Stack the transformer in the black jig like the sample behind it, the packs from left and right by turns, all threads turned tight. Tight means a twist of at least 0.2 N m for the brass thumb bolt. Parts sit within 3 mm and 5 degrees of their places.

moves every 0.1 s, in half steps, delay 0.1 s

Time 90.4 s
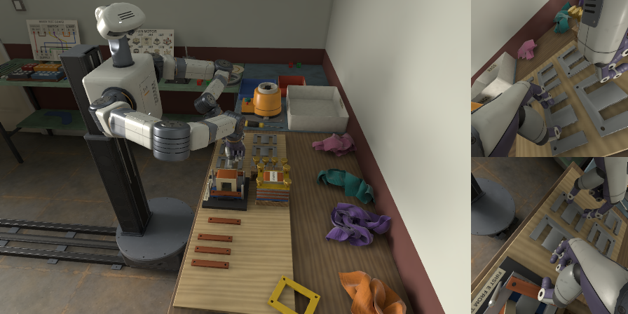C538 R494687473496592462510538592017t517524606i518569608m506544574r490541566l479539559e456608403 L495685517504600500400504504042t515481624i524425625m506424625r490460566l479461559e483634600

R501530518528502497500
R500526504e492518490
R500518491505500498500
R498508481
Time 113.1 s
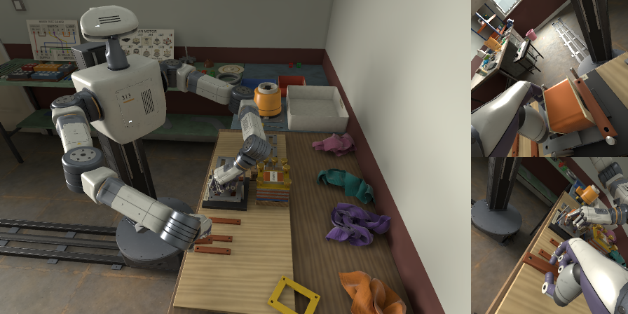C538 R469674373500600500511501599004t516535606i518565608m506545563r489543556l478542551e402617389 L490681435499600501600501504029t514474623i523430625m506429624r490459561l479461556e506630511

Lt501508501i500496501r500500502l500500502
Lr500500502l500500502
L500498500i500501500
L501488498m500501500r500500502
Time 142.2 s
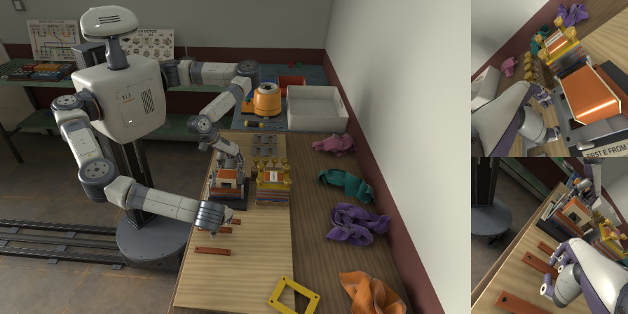C538 R483690397500600500514500599006t517532607i519561608m507545563r490543556l478542551e407631394 L493681466500600501400500498044t514483624i523424625m506424625r490460566l479461560e514611530

R503462528 L510486535t501491499i500504499m500504499r500499498l500500498e506482536
R506440545 L525490560500502500500t500499500i500501500m500501500r499500500l500501500
R507430556 L541502578t500502500i500499500r500500501
R510430570493500501500e495458491 L555508591498502499500r500500501l500500501
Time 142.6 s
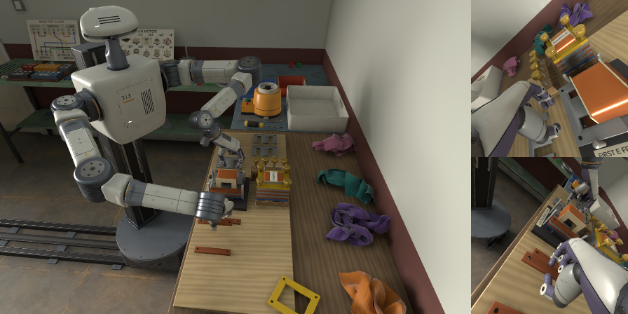C538 R483683402500600500514500599006t517532607i519561608m507545563r490543556l478542551e405628392 L495679472500600501400500499036t515477624i523427625m506426625r490459565l479461558e515609538

R513440583483500503500 L561510598499502497500
R517448598472500505500 L563510603t500501500e487502644
R519452608464498506500 L564510606501502498500e473500646
R521458613462498507500 L563508603e459508642
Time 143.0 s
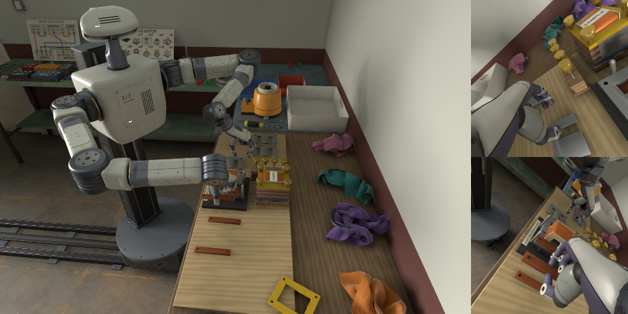C538 R486671418499599489514511598006t517532607i519561608m507545563r490543556l478542551e406619392 L507681492501600500400501500041t515481624i523425625m506425625r490460566l478461559e515610565

R520468615461498504500 L563510603499502497500e445518640
R520482619459500503500 L563510603499502497500e432520638
R521496617460500506500 L564508602
R520514615460498506500 L563508603501502498500
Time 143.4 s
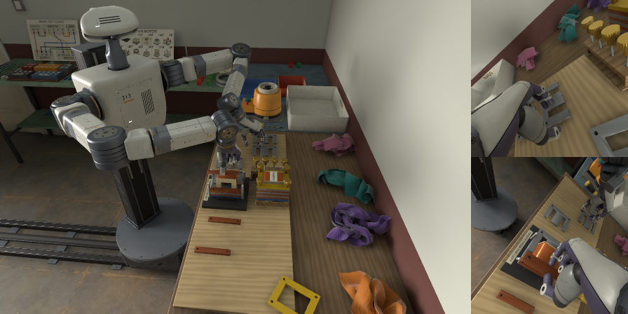C538 R490664440496592461512539591006t517532607i519561608m507545563r490543556l478542551e419607402 L520683513502600500400502502042t515481624i523425625m506425625r490460566l478461559e504612594

R520532601464498506500e572508597 L560510600501502498500
R513546572474500504500e550542569 L550508582
R507554543484500501500e533566544 L538506561499502497500
R503552512e513564515 L521502531
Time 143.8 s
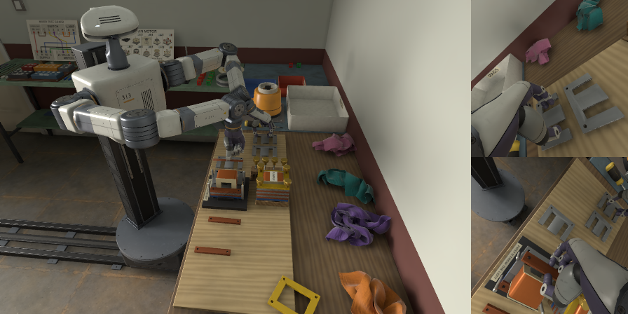C538 R493670461493578438510562578006t517532607i519561608m507545563r490543556l478542551e434611423 L533685535503600500400503503042t515481624i523425625m506425625r490460566l478461559e485618616

R501540498e500554500 L508500512
R499522493e496530494 L502500501
Re499514497
hold
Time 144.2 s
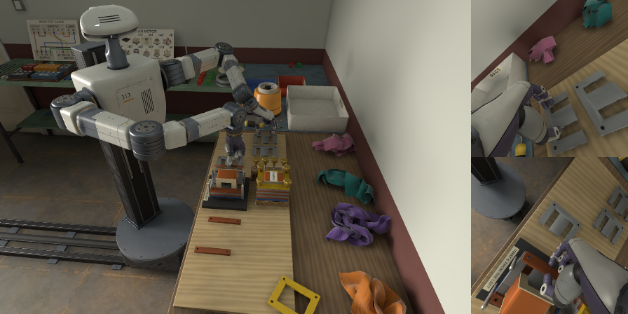C538 R493677461493577437510564577006t517532607i519561608m507545563r490543556l478542551e434618423 L535685538503600499400503504042t515481624i523425625m506425625r490460566l478461559e484618617

hold
R501508498
R500516496499500497500
R500516496
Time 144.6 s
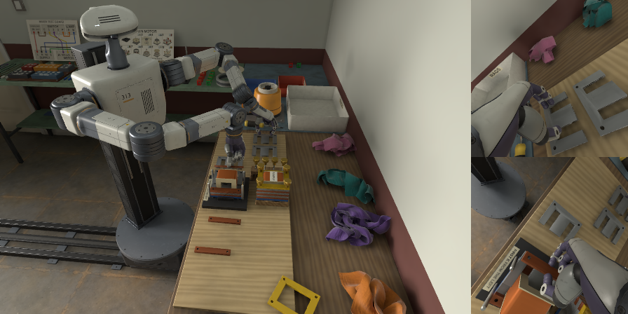C538 R493678461493577437510564577006t517532607i519561608m507545563r490543556l478542551e434619423 L535685538504600499400504504042t515481624i523425625m506425625r490460566l478461559e483618617

R500510500t502515493i503485491
R500506500t501505498i501494498
Rt500499500i500501500
R500500500t499496501i500503500
